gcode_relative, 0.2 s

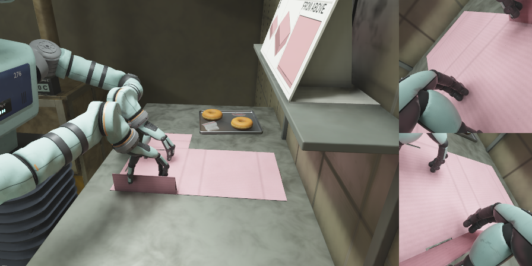R 520 -117 895, -7 -4 -100, 86 50 -8, 68, tips 13 -1 105, 18 80 105, 4 80 105. L 509 46 864, 0 0 -100, -100 1 0, 62, tips 12 -3 105, 18 -77 106, 4 -77 105. Base. Camera 717 -738 1327, -8 90 -43, 100 9 0

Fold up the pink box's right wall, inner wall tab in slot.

T1 G91 G1 X-0.2 Y0.0 Z-0.4 A0.0 B0.0 C0.0 S68.1
T2 G91 G1 X0.0 Y0.0 Z0.0 A0.0 B0.0 C0.0 S65.7
